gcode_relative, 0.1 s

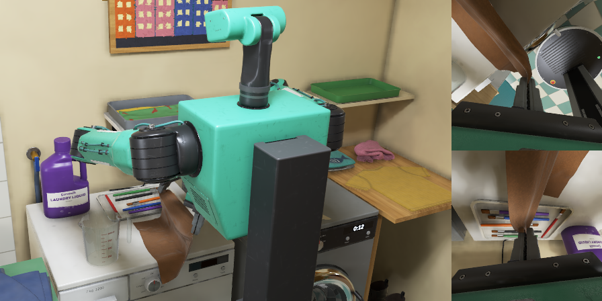R 603 8 127, 52 18 -83, -32 95 0, 2. L 310 15 117, 8 21 -97, -77 -61 -19, 2. Base. Camera -1005 691 991, 80 -47 -38, -49 -87 5

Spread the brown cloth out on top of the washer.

T1 G91 G1 X0.0 Y-2.5 Z-2.4 A0.0 B0.4 C0.2 S5.0
T2 G91 G1 X0.1 Y-2.6 Z-2.3 A0.0 B0.0 C0.0 S1.1
